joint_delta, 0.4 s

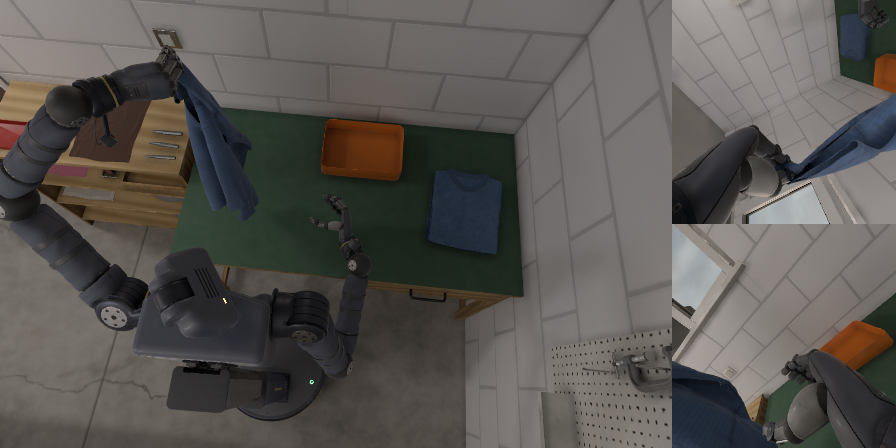R joints -19 13 23 133 75 -47 42, 437 -222 1170, 42 90 -9, 91 -42 0, 70, tips 15 4 124, 21 89 126, 4 89 125, -13 89 122, -28 91 108. L joints 137 40 -80 88 -72 53 119, 527 82 1680, 96 -14 -26, 14 99 0, 0, tips 16 -42 124, 22 -53 126, 4 -47 125, -13 -47 121, -27 -49 110. Torso joints 850. Base. Camera -73 -303 2361, 36 2 -93, 7 -100 0

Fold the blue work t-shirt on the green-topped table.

R499500500499501501498499t500500500i500500500m500500500r500500500l500499500 L583466409527366521691500t506459473i496530484m502513492r500500500 B500500500
